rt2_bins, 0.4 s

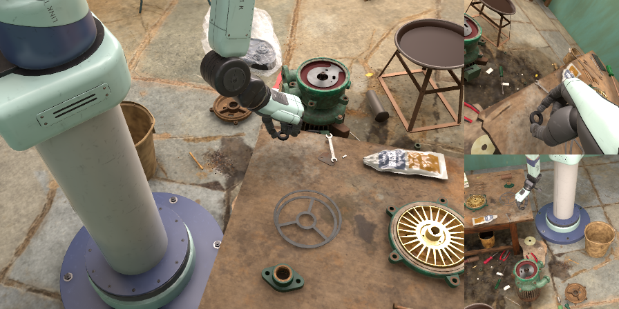R 378 -145 464, 2 -1 -100, 90 -44 2, 11, tips 15 28 125, 16 64 125, 6 44 69, -10 41 61, -21 40 56. Camera -54 -648 1187, 32 55 -77, 82 -57 -6

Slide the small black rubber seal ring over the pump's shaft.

0 190 169 126 123 114 169 255 128 128 128 128 128 128 128 128 128 128 128 128 128 128 128
